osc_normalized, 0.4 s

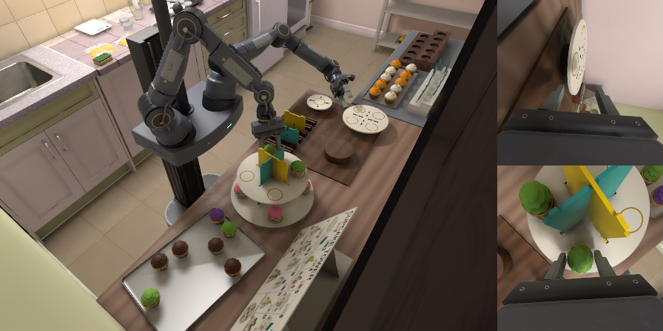R 457 -35 149, 23 -19 -95, -61 -79 0, 54. L 537 508 76, 73 -65 -21, 16 -14 98, 61. Base. Camera 920 -751 988, -42 53 -73, 81 58 -4

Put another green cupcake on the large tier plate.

[-0.001, 0.001, 0.031, 0.000, 0.000, 0.000, -0.26, 0.000, 0.000, 0.000, 0.000, 0.000, 0.000, -0.11, 0.000, 0.000, 0.000]
